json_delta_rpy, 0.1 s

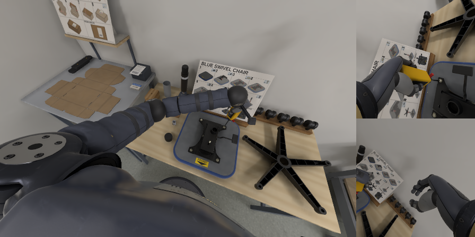R 510 -385 533, 32 11 -94, 88 32 34, 17, tips 15 31 124, 23 62 125, 6 63 125, -10 40 66, -21 39 60. L 568 -117 223, 16 15 -97, -70 71 -1, 35, tips 16 -22 124, 22 -73 126, 5 -73 126, -12 -65 122, -28 -67 109. Base. Head 21 57. Camera 116 25 728, 51 20 -84, 36 -93 0

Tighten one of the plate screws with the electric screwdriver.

{"right": {"grip": 0.18}, "left": {"position": {"x": 0.6, "y": 0.4, "z": -2.4}, "grip": 0.21}}
